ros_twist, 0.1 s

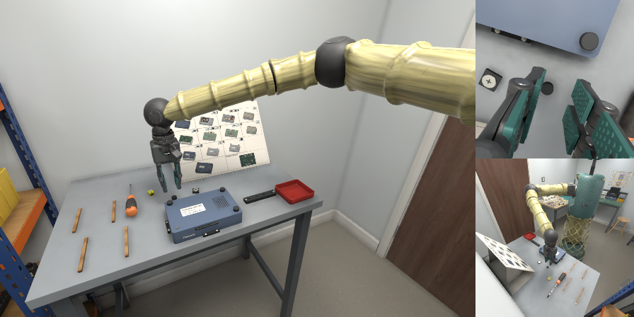R 885 -224 81, 0 0 -100, 42 91 0, 31. Base. Camera 329 110 472, 57 -70 -44, -77 -63 1

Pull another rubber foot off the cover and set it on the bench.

twist: {linear: {x: -0.121, y: 0.116, z: -0.020}, angular: {x: 0.00, y: 0.00, z: 0.00}}
gripper: {position: 0.031}
cmd_vel: {linear: {x: 0.000, y: 0.000}, angular: {z: 0.00}}
